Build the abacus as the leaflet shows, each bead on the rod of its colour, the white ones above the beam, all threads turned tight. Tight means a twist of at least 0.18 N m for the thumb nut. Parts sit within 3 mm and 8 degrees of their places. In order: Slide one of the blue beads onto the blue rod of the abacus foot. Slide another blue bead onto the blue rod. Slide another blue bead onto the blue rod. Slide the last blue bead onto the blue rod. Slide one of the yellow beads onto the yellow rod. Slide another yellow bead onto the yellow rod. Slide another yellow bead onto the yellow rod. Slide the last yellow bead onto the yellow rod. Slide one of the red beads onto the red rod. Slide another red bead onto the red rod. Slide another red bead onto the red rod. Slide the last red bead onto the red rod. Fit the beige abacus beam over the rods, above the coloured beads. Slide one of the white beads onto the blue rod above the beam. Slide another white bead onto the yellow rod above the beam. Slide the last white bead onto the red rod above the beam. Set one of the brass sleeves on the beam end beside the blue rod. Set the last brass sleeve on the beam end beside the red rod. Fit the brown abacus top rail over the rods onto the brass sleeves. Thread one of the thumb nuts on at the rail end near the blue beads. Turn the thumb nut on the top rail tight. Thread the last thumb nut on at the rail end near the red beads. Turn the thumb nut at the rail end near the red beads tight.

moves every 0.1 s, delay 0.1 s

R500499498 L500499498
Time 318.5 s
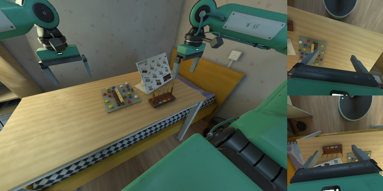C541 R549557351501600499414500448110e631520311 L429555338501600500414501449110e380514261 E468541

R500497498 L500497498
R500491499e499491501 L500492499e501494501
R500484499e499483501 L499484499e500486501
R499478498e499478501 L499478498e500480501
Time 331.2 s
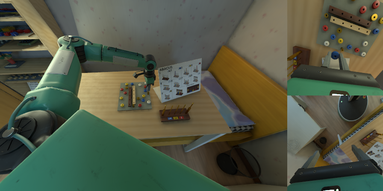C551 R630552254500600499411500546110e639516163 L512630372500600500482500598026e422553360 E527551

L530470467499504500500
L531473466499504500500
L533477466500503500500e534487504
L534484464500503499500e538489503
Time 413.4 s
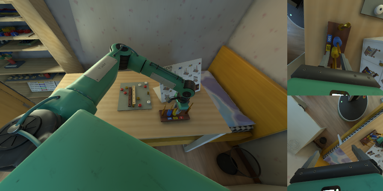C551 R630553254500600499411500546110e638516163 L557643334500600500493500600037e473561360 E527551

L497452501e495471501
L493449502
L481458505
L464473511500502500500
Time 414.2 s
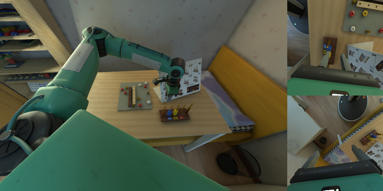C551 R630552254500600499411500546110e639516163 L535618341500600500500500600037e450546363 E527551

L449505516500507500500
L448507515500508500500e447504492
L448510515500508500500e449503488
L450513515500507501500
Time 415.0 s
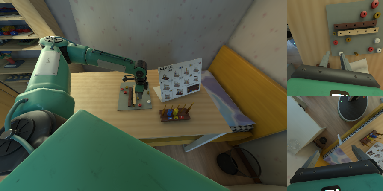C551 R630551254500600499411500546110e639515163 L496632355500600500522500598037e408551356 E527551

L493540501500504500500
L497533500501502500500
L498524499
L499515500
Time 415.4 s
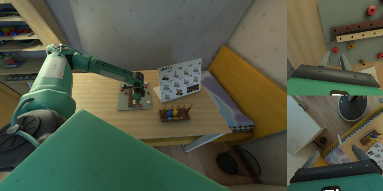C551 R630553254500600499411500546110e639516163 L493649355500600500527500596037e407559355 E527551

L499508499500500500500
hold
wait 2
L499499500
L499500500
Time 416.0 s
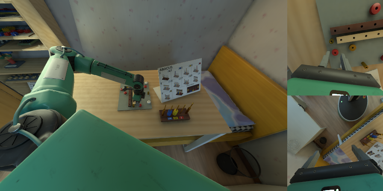C551 R630553254500600499411500546110e639516163 L493653355500600500527500596037e408562356 E527551

L500504500
L500510500
L499514500
L499516499
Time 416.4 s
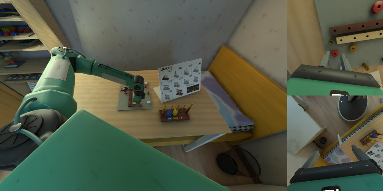C551 R630553254500600499411500546110e639516163 L493656356500600500527500596037e408563356 E527551

L500513499
L500508499
L500503500
L499501500
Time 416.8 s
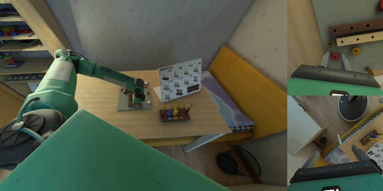C551 R630553254500600499411500546110e639516163 L493661356500600500527500596037e410566356 E527551

hold
L499500499
L500499499500500500463
L500499499
hold
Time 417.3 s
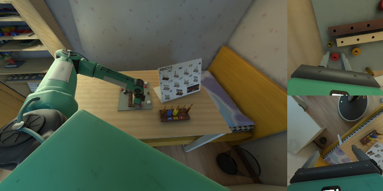C551 R630553254500600499411500546110e639516163 L493661356500600500527500596036e410566356 E527551

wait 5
L499500500
hold
hold
L499492499e501493501
L500482499
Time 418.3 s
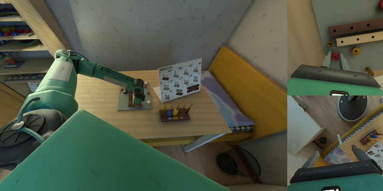C551 R630553254500600499411500546110e639516163 L493661356500600500527500596027e410566356 E527551

L501467500
L503455499500499500500
L508449497500497500500
Re500498502 L514450495500495500500e507479503
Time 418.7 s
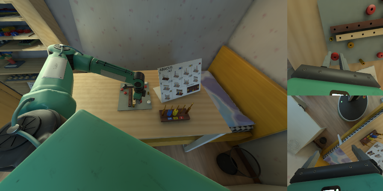C551 R630553254500600499411500546110e639516163 L495645355500600500526500597027e408560356 E527551

L524455493500494500500e521478508
L534462490500493500500
L542471488500493500500
L546478486500493500500
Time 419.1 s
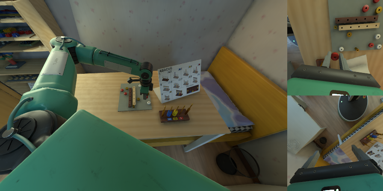C551 R630555254500600499411500546110e640517163 L507629352500600500516500599027e415553359 E527551

L548482486500493500500e551491510
L549486486500494500500e552492508
L549489485500494499500e552495505
L550492485500493499500e554495502
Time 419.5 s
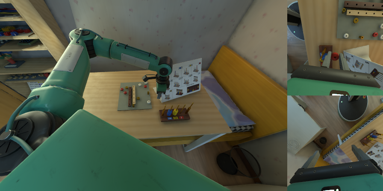C551 R630553254500600499411500546110e639516163 L528620346499600500507500600027e436547363 E527551

L550496485500493499500
L550496486500494499500
L547499486500494499500
L543501487500495499500
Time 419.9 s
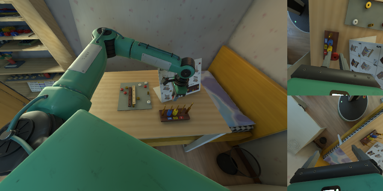C551 R630553254500600499411500546110e638516163 L551618339500600500496500600027e460546362 E527551

L535504489501497500500e537502492
L526507492
L515507495
L507506497500500499500
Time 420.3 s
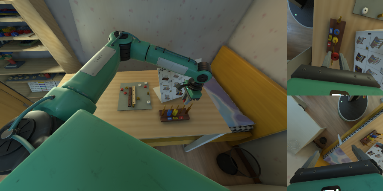C551 R630553254500600499411500546110e638516163 L565621335499600500492500600027e477548359 E527551

L501503499
L499501500
hold
hold
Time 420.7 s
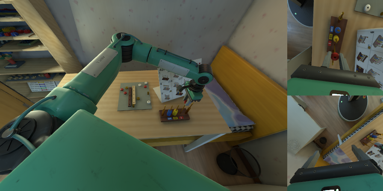C551 R630553254500600499411500546110e639516163 L567622335500600500492500600027e479550358 E527551

L499504499
L499509499
L499511499
L499510500
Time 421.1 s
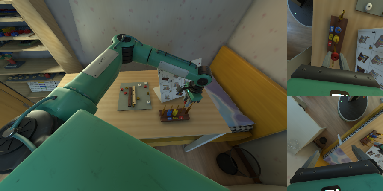C551 R630553254500600499411500546110e638516163 L567625335500600500492500600027e479551358 E527551

L498511500
L498514499
L499522499
L499529500e506515498
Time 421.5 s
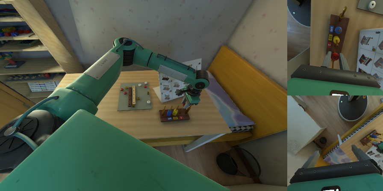C551 R630553254500600499411500546110e639516163 L567631335500600500492500600027e480554358 E527551

L499531500e505515498
L499530499
L498523499
L498516499
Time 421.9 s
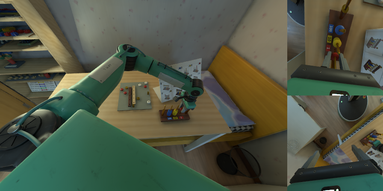C551 R630553254500600499411500546110e638516163 L567645335499600500492500600027e481561357 E527551

L499507500
hold
hold
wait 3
L498499500
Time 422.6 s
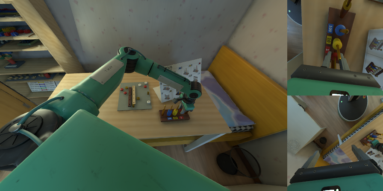C551 R630553254500600499411500546110e638516163 L567648335500600500492500600027e482564357 E527551

hold
hold
L499499499500500500510
hold
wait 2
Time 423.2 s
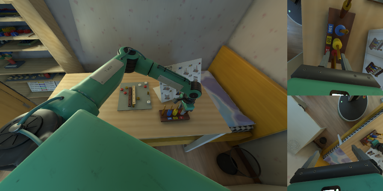C551 R630553254500600499411500546110e638516163 L567648335500600500492500600037e482564357 E527551

L498497500
L498491500
L499481500
L499467500e497480502
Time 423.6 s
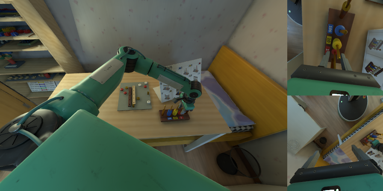C551 R630553254500600499411500546110e638516163 L566646335500600500492500600037e481563357 E527551

L498454500
L496448503
L492450508
L481466520500499500500e476481506
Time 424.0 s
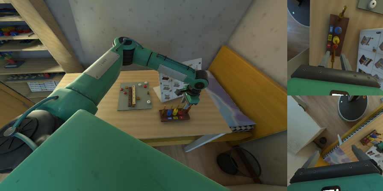C551 R630552254500600499411500546110e638516163 L566628335500600500492500600037e479552359 E527551

L469482532500498500500e467489508
L463493538499497500500e461495508
L460499537499496500500
L458501535500496500500
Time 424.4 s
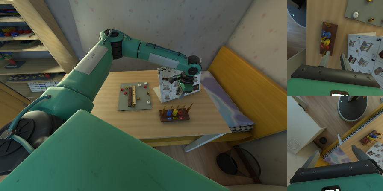C551 R630553254500600499411500546110e638516163 L555619348500600500490500599037e465547362 E527551

L457503532501496500500
L454504527500495500500e457502501
L450506522500495501500e456501499
L448508515500496501500e453502496
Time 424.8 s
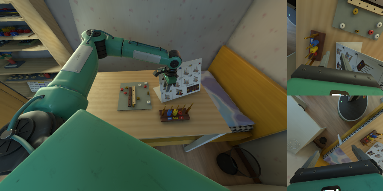C551 R630553254500600499411500546110e639516163 L537620362500600500483500599037e445548363 E527551

L448512510500496500500e455507494
L452516514500496500500e459510493
L458520523500495500500e467509493
L467525531500495500500
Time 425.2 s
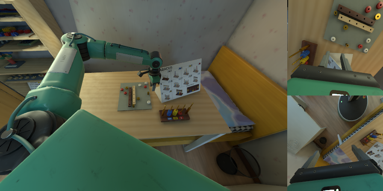C551 R630553254500600499411500546110e639517163 L515626369500600500477500597037e425551361 E527551

L477526539500496500500
L487527543500496500500
L494527544501496501500
L498526542501496500500
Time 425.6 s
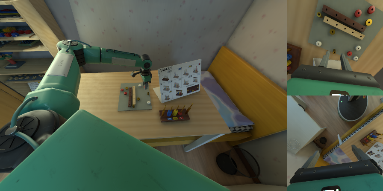C551 R630554254500600499411500546110e639517163 L504638386500600499470501595037e419558360 E527551

L500525538501497500500e521513505
L501523530e522511505
L502518523
L502512514
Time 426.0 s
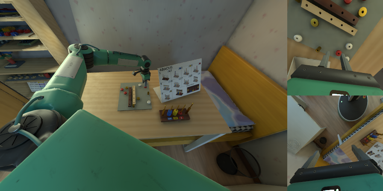C551 R630553254500600499411500546110e639516163 L504648402499600499466500594037e427562361 E527551

L501508507
L500503503
hold
hold
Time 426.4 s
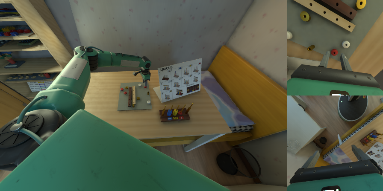C551 R630553254500600499411500546110e639516163 L505653407500600500466500594037e430565362 E527551

hold
hold
hold
L500499499
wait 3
L499504499
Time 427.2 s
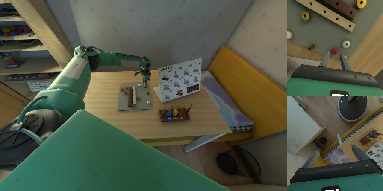C551 R630553254500600499411500546110e639516163 L505653407500600500466500594037e430565362 E527551

L499510498
L499515498
L499515499
L499512499
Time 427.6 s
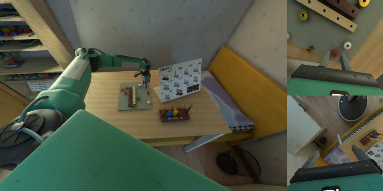C551 R630553254500600499411500546110e639516163 L505657406499600500466500594037e431567362 E527551

L499508499
hold
L499501499
L499500499500499500463
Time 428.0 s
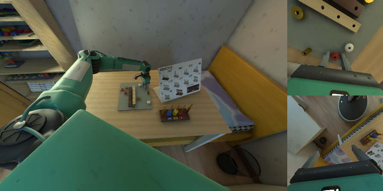C551 R630553254500600499411500546110e639516163 L505661406500600500466500594037e432569362 E527551

hold
L500499500
hold
hold
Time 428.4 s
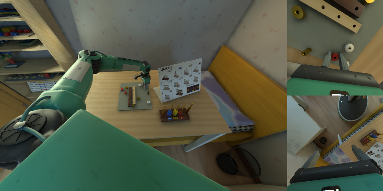C551 R630553254500600499411500546110e639516163 L505661406499600500465500594026e432570362 E527551

hold
L499491499
L499480498
L497466494e490482500
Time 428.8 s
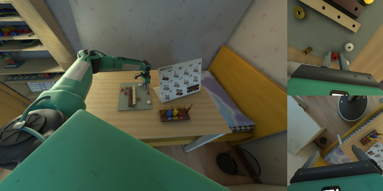C551 R630553254500600499411500546110e639516163 L505659406500600500465500594026e432569362 E527551

L495456486500501500500e484476499
L491458472500502500500e476477496
L488467460499503500500e471482493
L489473453499504500500e473485493
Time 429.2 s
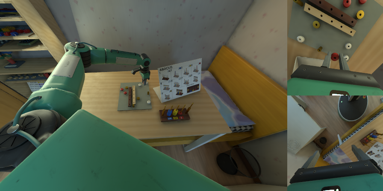C551 R630553254500600499411500546110e639516163 L502642397500600501467499594026e423560361 E527551

L493475451499504500500e479487493
L501474451499504500500e486487495
L510474453499504500500
L523475460499504500500
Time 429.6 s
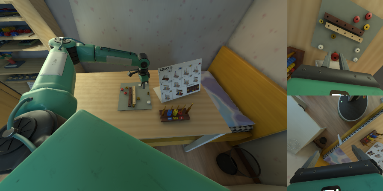C551 R630553254500600499411500546110e639516163 L501631377500600501473500596026e414553358 E527551

L536477469499504500500
L546482481500504500500e543491512
L551487490500504500500e550491511
L553490492500504500500
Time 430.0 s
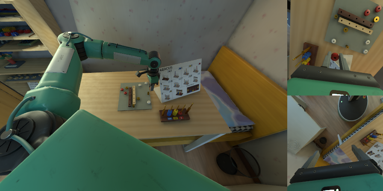C551 R630553254500600499411500546110e639516163 L518622365500600500479500598026e424550361 E527551

L553492488500504500500
L551493481500504499500
L547494475500504499500e549498500
L544496470501505499500e549496497
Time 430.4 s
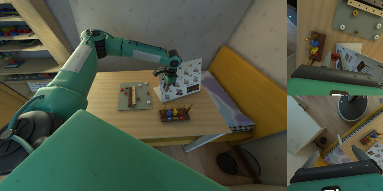C551 R630553254500600499411500546110e639516163 L541619359499600499485501599026e447548363 E527551

L541497466501504499500
L537499464500503500500
L533500465500503500500
L526503470500502499500
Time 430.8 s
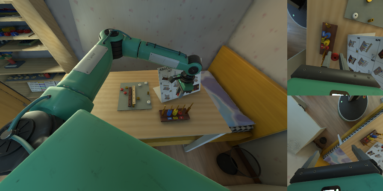C551 R630553254500600499411500546110e638516163 L559618344499600500491500600026e467547361 E527551

L518507477e523503494
L510508485
L504506492
L501504497
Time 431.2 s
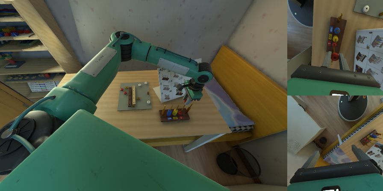C551 R630553254500600499411500546110e638516163 L566621335500600500492500600026e478549359 E527551

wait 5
L498499500
hold
hold
hold
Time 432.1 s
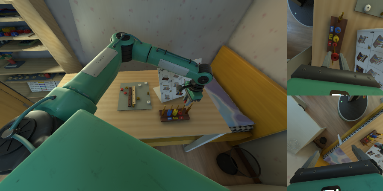C551 R630553254500600499411500546110e638516163 L566622335500600500492500600026e478549358 E527551

L498504499
L498509499
L498511499
L499511499
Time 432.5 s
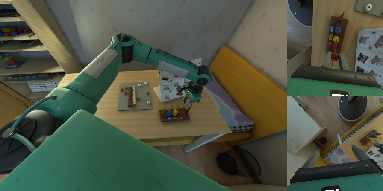C551 R630553254500600499411500546110e638516163 L566625335500600500492500600026e479551358 E527551

L499511499
L499513500
L499521500
L498529499e506516498
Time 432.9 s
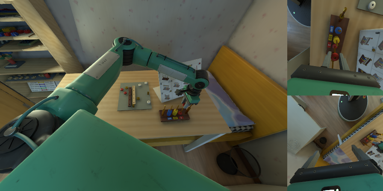C551 R630553254500600499411500546110e638516163 L566631335500600500492500600026e479554358 E527551

L498532499e505516498
L499531499
L499524499
L499515500
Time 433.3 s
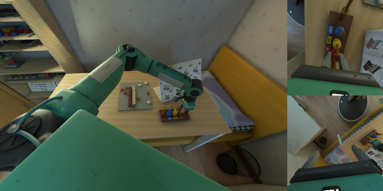C551 R630553254500600499411500546110e639516163 L566645334499600500492500600025e481561358 E527551

L499507500
hold
hold
hold
L499499499500500500512
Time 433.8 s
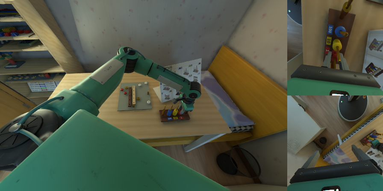C551 R630553254500600499411500546110e638516163 L566648335500600500492500600025e481564357 E527551

hold
hold
hold
L499495500
